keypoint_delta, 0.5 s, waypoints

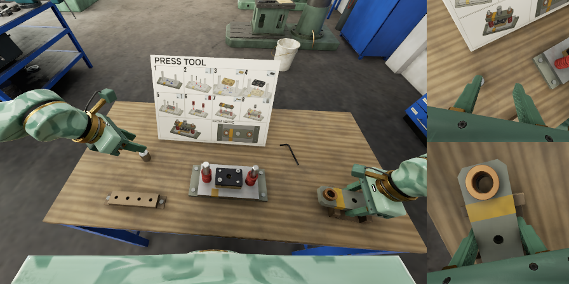R 401 517 155, -16 99 4, 21 0 98, 56. L -225 403 291, 36 87 34, 70 0 -72, 50. Base. Head 0 54. Camera 552, 0 81 59, 100 0 0

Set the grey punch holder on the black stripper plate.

R492453502502501511498500491 L499500499 B500500500
